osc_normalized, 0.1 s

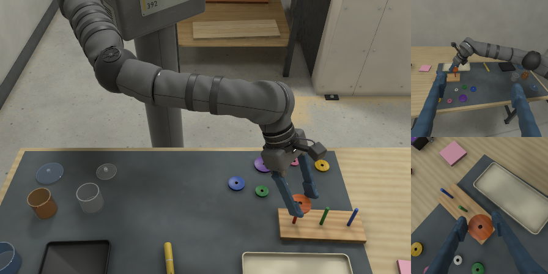R 803 -109 967, 49 10 -87, 20 -98 0, 48. L 426 82 1287, 58 -71 -41, -78 -62 -4, 124. Camera 1035 -547 1654, -55 41 -73, 60 80 -1

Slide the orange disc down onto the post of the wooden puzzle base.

[0.000, 0.000, -0.010, 0.000, 0.000, 0.000, 0.39, 0.000, 0.000, 0.000, 0.000, 0.000, 0.000, -1.00]
